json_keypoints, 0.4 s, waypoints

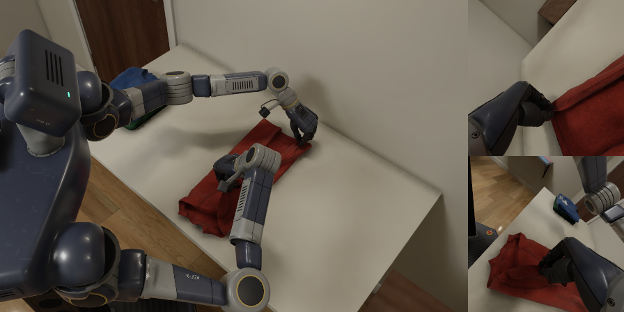R 397 98 918, 0 0 -100, -52 86 0, 0, tips 14 39 125, 22 51 126, 4 51 125, -13 47 122, -27 49 109. L 685 283 850, 9 8 -99, -65 76 0, 0, tips 17 -41 125, 23 -53 127, 5 -46 125, -12 -47 122, -28 -49 109. Base. Camera 269 -593 1897, 14 63 -77, 98 -21 0
{"right": {"points": [396.5, 98.3, 1038.1, 401.9, 89.7, 918.1, 391.6, 106.8, 918.1], "thumb": [14.2, 39.2, 125.2], "index": [22.0, 51.3, 126.0], "middle": [3.8, 50.9, 125.3], "ring": [-12.7, 47.4, 122.0], "little": [-27.2, 48.9, 109.0]}, "left": {"points": [674.2, 273.2, 968.8, 679.0, 290.8, 849.7, 692.0, 275.5, 849.7], "thumb": [17.0, -41.1, 125.0], "index": [23.0, -53.2, 126.6], "middle": [4.6, -46.0, 125.3], "ring": [-12.3, -47.2, 121.8], "little": [-27.6, -48.9, 109.3]}, "base": [0.0, 0.0, 0.000]}

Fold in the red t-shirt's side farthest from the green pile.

{"right": {"points": [376.2, 120.9, 1009.3, 382.0, 113.2, 889.3, 371.0, 129.9, 889.3], "thumb": [20.0, 77.8, 104.8], "index": [18.4, 29.0, 114.8], "middle": [4.9, 41.2, 120.4], "ring": [-12.7, 48.2, 121.9], "little": [-27.1, 49.6, 109.0]}, "left": {"points": [667.9, 280.7, 959.9, 672.5, 298.3, 840.8, 685.3, 283.0, 840.7], "thumb": [16.7, -59.4, 117.9], "index": [20.4, -40.3, 122.4], "middle": [4.7, -41.6, 122.9], "ring": [-12.3, -47.9, 121.8], "little": [-27.5, -49.2, 109.2]}}
